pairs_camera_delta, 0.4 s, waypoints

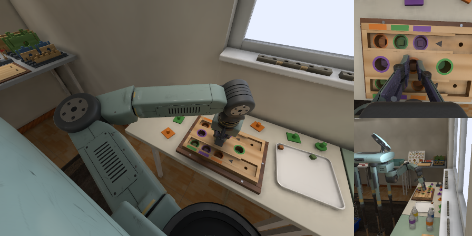R 173 75 551, 12 50 86, 88 35 -32, 16. Base. Camera 514, 0 -68 -73

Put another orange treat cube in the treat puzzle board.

position x=+0 y=+0 z=+0 rotation rx=+0.2 ry=-0.6 rz=-0.5 grip=+15 | base forward=+0 left=+0 turn_left=+0.0
